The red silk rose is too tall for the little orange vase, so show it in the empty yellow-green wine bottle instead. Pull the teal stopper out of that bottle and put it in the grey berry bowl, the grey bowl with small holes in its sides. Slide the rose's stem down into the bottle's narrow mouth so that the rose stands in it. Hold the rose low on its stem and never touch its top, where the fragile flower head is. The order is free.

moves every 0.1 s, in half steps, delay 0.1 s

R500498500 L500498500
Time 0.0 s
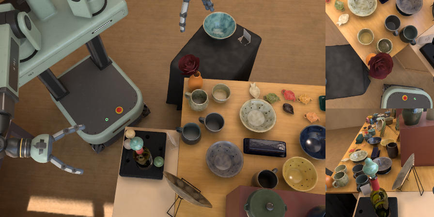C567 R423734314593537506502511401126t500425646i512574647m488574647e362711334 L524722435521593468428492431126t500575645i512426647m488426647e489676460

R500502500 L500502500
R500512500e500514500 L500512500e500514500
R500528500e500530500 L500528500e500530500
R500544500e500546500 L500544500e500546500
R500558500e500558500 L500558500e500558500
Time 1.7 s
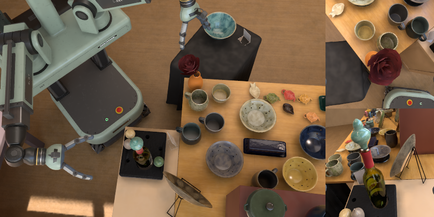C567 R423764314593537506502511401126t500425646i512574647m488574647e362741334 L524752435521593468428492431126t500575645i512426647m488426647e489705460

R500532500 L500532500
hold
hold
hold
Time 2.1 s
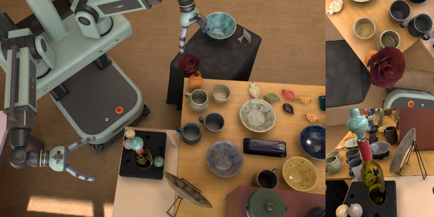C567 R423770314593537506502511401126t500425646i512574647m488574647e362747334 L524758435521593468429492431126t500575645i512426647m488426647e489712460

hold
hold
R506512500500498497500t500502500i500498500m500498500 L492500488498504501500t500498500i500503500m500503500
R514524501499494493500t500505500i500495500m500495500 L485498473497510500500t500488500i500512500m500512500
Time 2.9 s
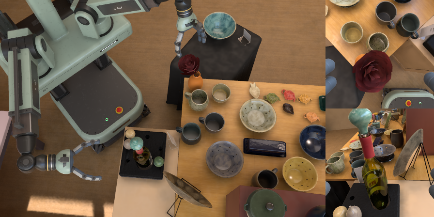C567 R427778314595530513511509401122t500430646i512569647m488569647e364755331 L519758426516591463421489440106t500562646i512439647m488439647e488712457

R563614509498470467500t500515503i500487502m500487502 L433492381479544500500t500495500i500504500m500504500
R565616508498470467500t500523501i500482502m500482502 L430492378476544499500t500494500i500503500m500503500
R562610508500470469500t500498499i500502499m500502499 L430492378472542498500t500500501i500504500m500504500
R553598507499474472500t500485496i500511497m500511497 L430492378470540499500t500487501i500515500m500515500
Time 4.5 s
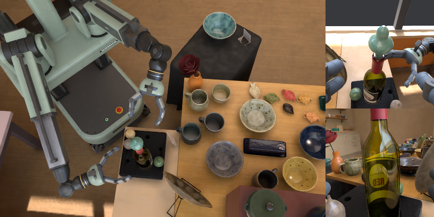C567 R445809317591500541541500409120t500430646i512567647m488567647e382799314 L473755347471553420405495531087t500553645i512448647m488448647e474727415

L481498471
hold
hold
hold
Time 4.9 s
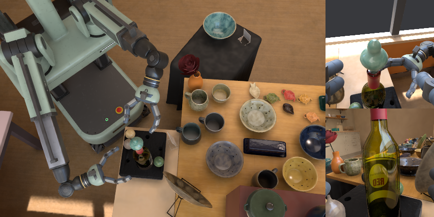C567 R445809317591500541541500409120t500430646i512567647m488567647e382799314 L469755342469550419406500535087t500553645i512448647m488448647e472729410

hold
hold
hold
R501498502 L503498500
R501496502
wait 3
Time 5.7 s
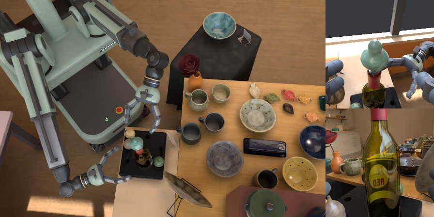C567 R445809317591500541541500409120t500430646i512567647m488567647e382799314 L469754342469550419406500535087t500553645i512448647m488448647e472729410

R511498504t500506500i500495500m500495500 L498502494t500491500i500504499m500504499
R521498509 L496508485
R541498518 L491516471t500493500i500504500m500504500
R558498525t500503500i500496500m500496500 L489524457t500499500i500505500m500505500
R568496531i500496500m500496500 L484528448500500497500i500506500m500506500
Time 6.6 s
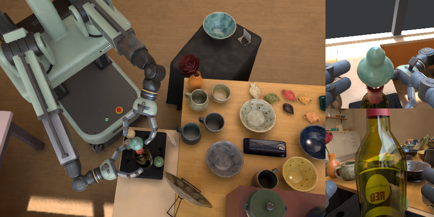C567 R459809324591500542542500409103t500439646i512558647m488558647e394798319 L466761331470550419406501535071t500546645i512457646m488457646e470734401

R530498514t500503500i500495500m500495500 L494510481t500495500i500505500m500505500
Rt500503500i500495500m500495500 L497504490t500495500i500505500m500505500
Rt500503500i500495500m500495500 Lt500495500i500505500m500505500
Rt500501500i500495500m500495500 Lt500495500i500505500m500505500
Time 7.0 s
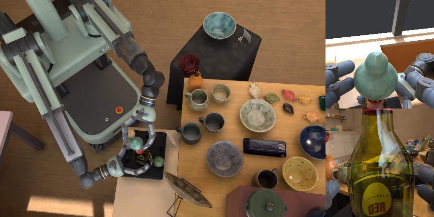C567 R465809326591500542542499409094t500442646i512553647m488553647e399798321 L465763327470550419406500535061t500541645i512463646m488463646e469736397

R501498502t500498500i500495500m500495500 Lt500495500i500505500m500505500
Ri500495500m500495500 Lt500495500i500505500m500505500
Ri500495500m500495500 Lt500495500i500499500m500505500
Ri500495500m500495500 Lt500495500m500505500
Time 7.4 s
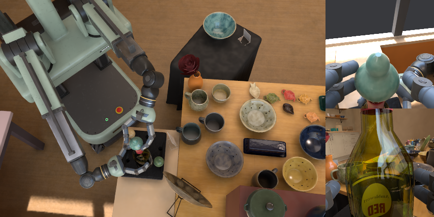C567 R466809326591500541541499409089t500442646i512547647m488547647e399798321 L465763327470550419406500535050t500535645i512467647m488468646e469736397

Ri500495500m500495500 Lt500495500i500498500m500505500
Ri500495500m500495500 Lt500495500m500499500
Ri500495500m500499500 Lt500499500i500501500m500501500
Rt500515500i500494500m500494500 Lt500486496i500512498m500512497
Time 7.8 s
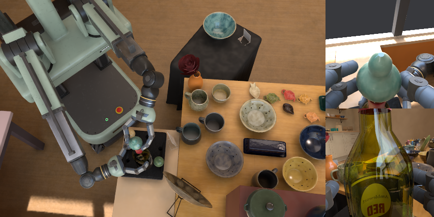C567 R466809326591500541541499409085t500441646i512543647m488543647e400798321 L465763327470550419406500535045t500531646i512466646m488471647e469736397

Rt500530498i500483498m500483498 Lt500473489i500523494m500524492
Rt500543493i500473494m500473494 Lt500464483i500529491m500531489
Rt500537491i500472493m500472493 Li500526492
Rt500538489i500466491m500466491 Lt500464483i500527491m500531488
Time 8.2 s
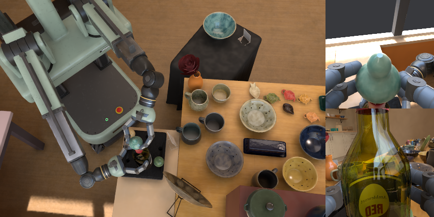C567 R466809326591500542542500409065t500457646i512539647m488539646e400798321 L465763327470550419406500535038t500528645i512471646m488473646e469736397

Rt500539488i500465491m500465491
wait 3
L500494503
hold
hold
L500492500
L500488500
L500482500
L500474503
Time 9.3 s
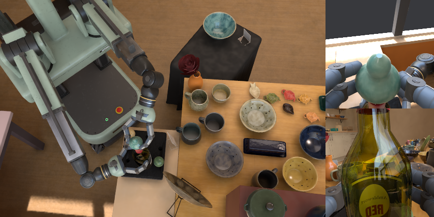C567 R466808326591500541541500409063t500458645i512538646m488538646e400798322 L465763327470550419406501535038t500528644i512472646m488473646e469736397

L500464503
L501452502
L504438502
L511432501
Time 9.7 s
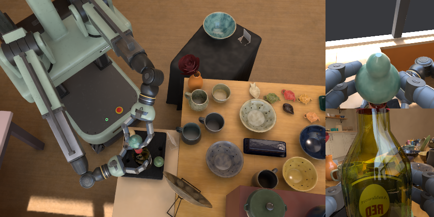C567 R466809326591500541541499409063t500458645i512538646m488538646e400798321 L465758327470550419406500535038t500527644i512472646m488473646e469731397

L531442503500500497500
L557464502502500496500
L586496503503498495500
L609524505505494493500
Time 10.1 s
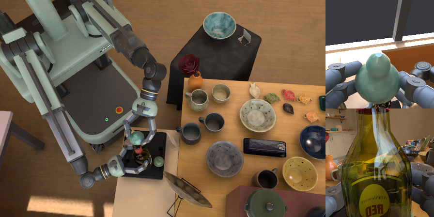C567 R466809326591500541541499409063t500458645i512538646m488538646e400798321 L469749327470551419406501535038t500527644i512472646m488473646e473724396

L621546507506488495500
L624560507507482499500
L622570504510476502500
L619576504510472505500
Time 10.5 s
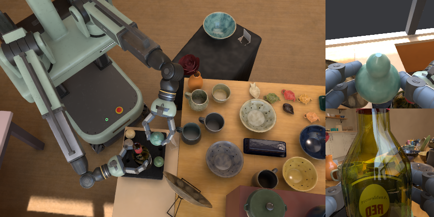C567 R466809326591500541541499409063t500458645i512538646m488538646e400798321 L488755328476554419405503530038t500527644i512472646m488473646e486726395

L615582502510470502500
L610588503508472501500
L608590503508476494500
L606592502507480489500
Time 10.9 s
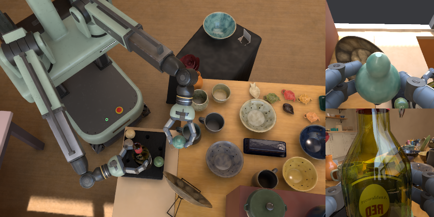C567 R466809326591500541541499409063t500458645i512538646m488538646e400798321 L507768328487558420401499515038t500527644i512472646m488473646e497735395

L606594502507486484500
L605594500506490479500
L604594499506494474500
L604596499507496471500
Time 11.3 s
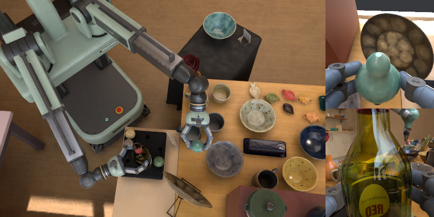C567 R466809326591500541541499409063t500458645i512538646m488538646e400798321 L525784328499561421400506506038t500527644i512472646m488473646e507747393

L602596497507494468500
L600596494506492466500
L593592495506492466500
L583584495505492469500
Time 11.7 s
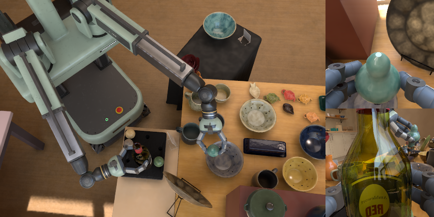C567 R466809326591500541541499409063t500458645i512538646m488538646e400798321 L543800327512563423403523504038t500527644i512472646m488473646e516760390

L564564498503492476500
L543544501503494482500
L523522502
hold
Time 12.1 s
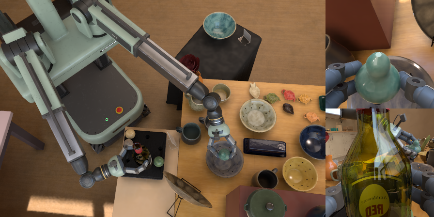C567 R466809326591500541541499409063t500458645i512538646m488538646e400798321 L555812326524562425407537501038t500527644i512472646m488473646e521770388

hold
L500498500
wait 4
L499498498
hold
hold
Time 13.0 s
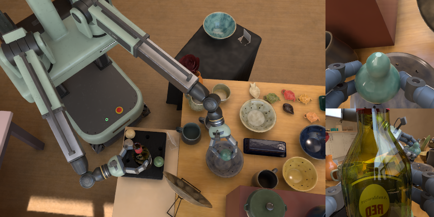C567 R466809326591500541541499409063t500458645i512538646m488538646e400798321 L556814326526562426408539500038t500527644i512472646m488473646e521772388

hold
L498506501
L500516503
L500534503
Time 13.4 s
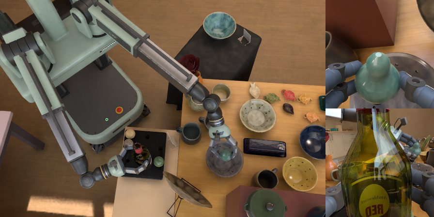C567 R466809326591500541541499409063t500458645i512538646m488538646e400798321 L556814326526562426408539500038t500527644i512472646m488473646e521772387

L501550502499498498500
L501558502
L498560501
L500548503
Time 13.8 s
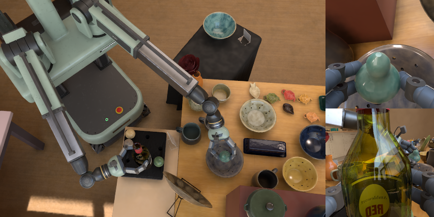C567 R466809326591500541541499409063t500458645i512538646m488538646e400798321 L556823326527561426408540500038t500527644i512472646m488473646e521779388

L498538501
L500522500
L500514500
hold
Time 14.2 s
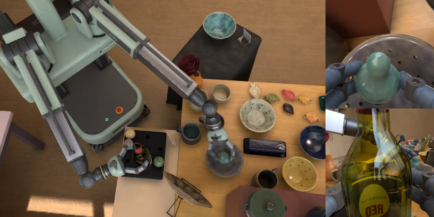C567 R466809326591500541541499409063t500458645i512538646m488538646e400798321 L556829326527561426408540499038t500527644i512472646m488473646e521785388

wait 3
Lt500481494i500514496m500517495
Lt500501500i500501500m500501500
Lt500502500i500498500m500498500
Lt500504500i500496500m500496500
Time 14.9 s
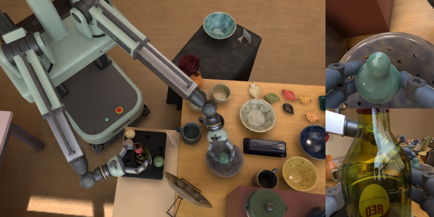C567 R466809326591500541541499409063t500458645i512538646m488538646e400798321 L556830326527561426408540499041t500529645i512471646m488472646e521786387

Lt500509500i500490500m500489500
Lt500511500i500488500m500488500
Li500493500m500491500
Lt500503500m500496500
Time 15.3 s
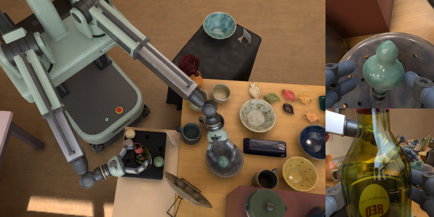C567 R466809326591500541541499409063t500458645i512538646m488538646e400798321 L556830326527561426408540499060t500539645i512461646m488462646e521786387

Lt500500501i500501501
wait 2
Lm500501500
L500494503
L497488505
L496470511
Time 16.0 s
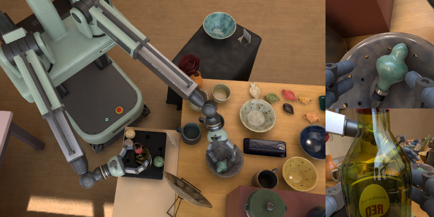C567 R466809326591500541541499409063t500458645i512538646m488538646e400798321 L556830327527561426408540499062t500540646i512461647m488461646e521786388

L493450519
L491432529
L488420539501502502500
L488422554504506502500
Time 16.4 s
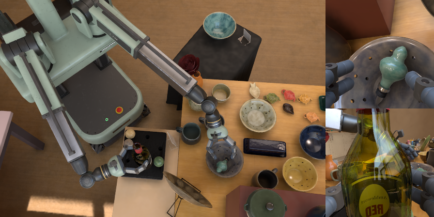C567 R466809326591500541541499409063t500458645i512538646m488538646e400798321 L555823329527561426408540499062t500540646i512461647m488461646e520780390

L492432575507510502500
L495450599513516502500
L498468618517522504500
L499482632519526507500
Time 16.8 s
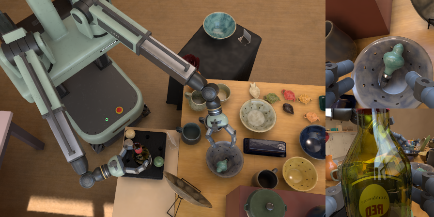C567 R466809326591500541541499409063t500458645i512538646m488538646e400798321 L554812340523564427408539505062t500540646i512461647m488461646e520769400

L500488639520528512500
L503490642519528516500
L505490642517528520500
L510488641514528522500
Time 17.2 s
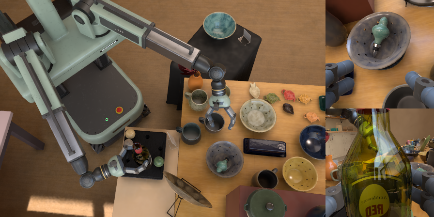C567 R466809326591500541541499409063t500458645i512538646m488538646e400798321 L553810362509573432408532523062t500540646i512461647m488461646e526763416

L514488643511526525500
L517488643505524527500
L518490642499520527500
L518490642494516524500
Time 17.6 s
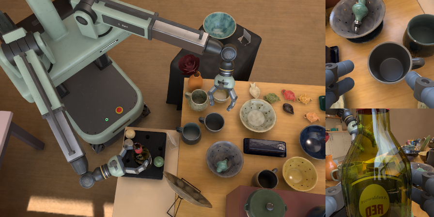C567 R466809326591500541541499409063t500458645i512538646m488538646e400798321 L555808386489577437409519538062t500540646i512461647m488461646e538760433

L515494645488510520500
L507498644483506517500
L497504644475500514500
L480508640468496509500
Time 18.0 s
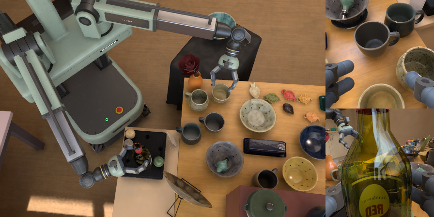C567 R466809326591500541541499409063t500458645i512538646m488538646e400798321 L557807409476571434410510543062t500540646i512461647m488461646e547762454

L463512636464492504500
L440516624460490502500
L420516613457490499500
L404516594457490499500
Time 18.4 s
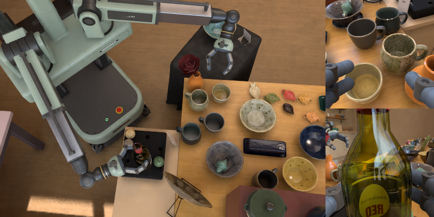C567 R466809326591500541541499409063t500458645i512538646m488538646e400798321 L553809432476556421409514538062t500540646i512461647m488461646e543771480

L397512574462492501500
L406506553467496502500
L428502535476498502500
L453500522486500502500
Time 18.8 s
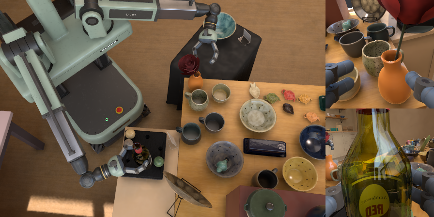C567 R466809326591500541541499409063t500458645i512538646m488538646e400798321 L537811445480536409407522529062t500540646i512461647m488461646e525782497

hold
hold
hold
hold
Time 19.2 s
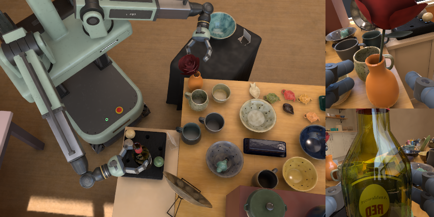C567 R466809326591500541541499409063t500458645i512538646m488538646e400798321 L531811448480530407407523527062t500540646i512461647m488461646e520785500

L497500490496502501500t500495500i500505500m500505500
L493500480490502503500
L487504463481504506500t500495500i500505500m500505500
L483504449475506508500t500495500i500505500m500505500
L481506440472508508500t500495500i500505500m500505500
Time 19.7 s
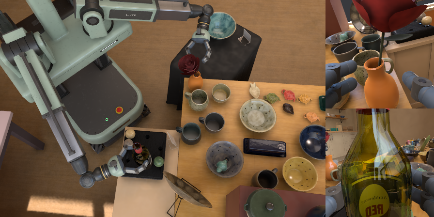C567 R466809326591500541541499409063t500458645i512538646m488538646e400798321 L530811445478526406407523527053t500536646i512465647m488465646e520787498

L480506436474508506500t500495500i500505500m500505500
L481506440481506506500t500495500i500506500m500505500
L483504449487504503500t500494500i500506500m500505500
L487502463t500494500i500506500m500505500
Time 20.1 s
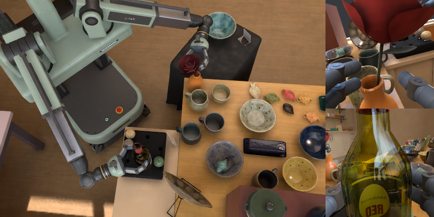C567 R466809326591500541541499409063t500458645i512538646m488538646e400798321 L527812435474511404407523528042t500530646i512471647m488470646e520796491

L492500475t500494500i500506500m500505500
Lt500494500i500506500m500505500
Lt500494500i500506500m500505500
L500498497t500494500i500506500m500505500
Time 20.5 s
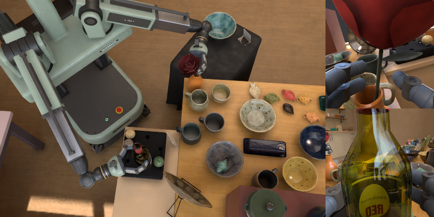C567 R466809326591500541541499409063t500458645i512538646m488538646e400798321 L525813430473508404407523528029t500523646i512477647m488476646e519797487

Lt500494500i500506500m500504500
Lt500494500i500506500m500504500
Lt500494500i500506500m500504500
Lt500494500i500506500m500504500
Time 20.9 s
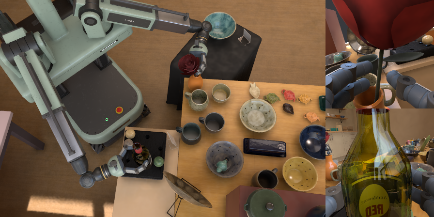C567 R466809326591500541541499409063t500458645i512538646m488538646e400798321 L525813430473508404407523528016t500516646i512484647m488481646e519797487

Lt500494500i500506500m500505500
Lt500494500i500506500
Lt500494499i500506499m500505500
Lt500500499i500501499m500505500
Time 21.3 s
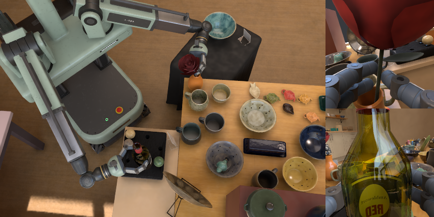C567 R466809326591500541541499409063t500458645i512538646m488538646e400798321 L525813430473508404407523528004t500510646i512490647m488486646e519797487

Lt500500499i500501499
Lm500505500
Lt500496499i500504499m500501500
Lt500491497i500507498m500504498
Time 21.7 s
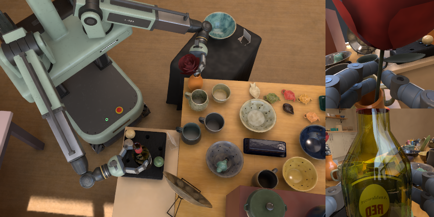C567 R466809326591500541541499409063t500458645i512538646m488538646e400798321 L525813430473508404407523528003t500510646i512490647m488489647e519797487

Rt500538490i500465490m500465490 Lt500487494i500511496m500508496
Lt500487493i500511495m500510495
Lt500487494i500512495
L497494500
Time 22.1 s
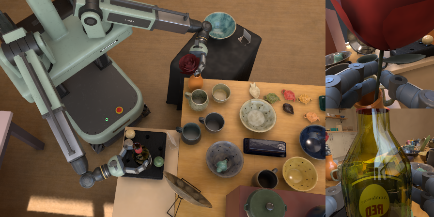C567 R466809326591500541541499409063t500458645i512538646m488538646e400798321 L525813430473508404407523528000t500507645i512492647m488490646e519797487

L497488500
L494472500i500511495
L493456501
L489436499
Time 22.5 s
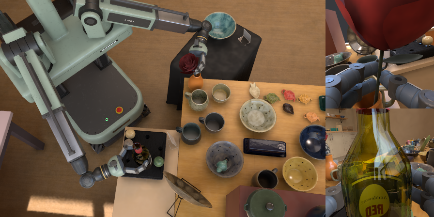C567 R466809326591500541541499409063t500458645i512538646m488538646e400798321 L525811430473508404407523528000t500507645i512492647m488490646e519796487

L484418500
L479404500
L473392499498500501500
L472388498
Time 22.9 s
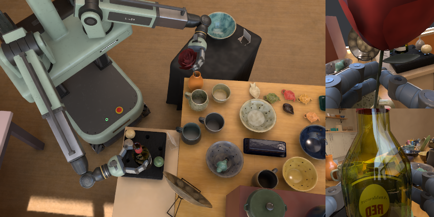C567 R466809326591500541541499409063t500458645i512538646m488538646e400798321 L523799430473508404407523528000t500507645i512492647m488490646e516786486

L473386496500498503500
L483390486502498506500
R498494501 L497398471506496513500
R497486500 L518410450509494523500
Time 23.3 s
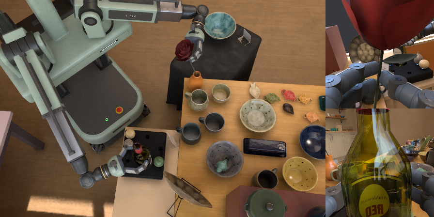C567 R466809326591500541541499409063t500458645i512538646m488538646e400798321 L519781429474508404406522528000t500507645i512492647m488490646e511771486

R499472498 L537422432513490534500
R500452500 L551432418515486540500
R501434502501500502500 L556440408515482542500
R505426503502498506500 L559444403515480542500
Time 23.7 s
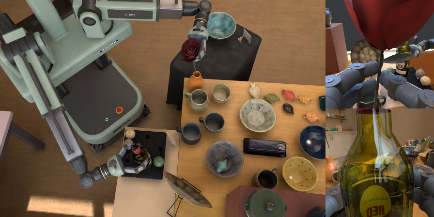C567 R465805326591500541541499409061t500459645i512536646m488537646e399796322 L524768419476511404403504524000t500507645i512492647m488491646e513758478

R511428507502498514500 L558448398515478542500
R519438510502498524500 L557450394513476544500
R527450516500498534500 L556452390513476544500
R535460520501498541500 L553452384511476543500
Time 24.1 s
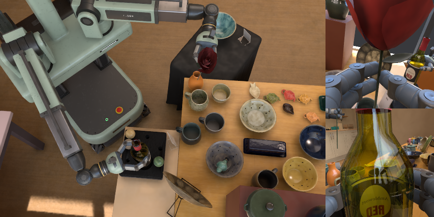C567 R467795327590506543542503409061t500459645i512536646m488537646e401784322 L533759403484516403403479513000t500507645i512492647m488491646e518750465

R538466523500498547500 L551454378509476545500
R541468523500500550500 L546454375506476545500
R541468523500498550500 L543456374505476546500
R542470522500498550500 L539460375503476544500
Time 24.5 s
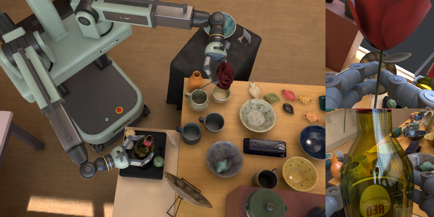C567 R473790331586528544541514410061t500459645i512536646m488537646e408768325 L542752383492519402411455498000t500507645i512492647m488491646e523742449

R543472523501498551500 L535466378503476544500
R543476523501498551500 L532468381503474544500
R543482523501498551500 L531470385503474544500
R541486523500498550500 L530472390501474541500
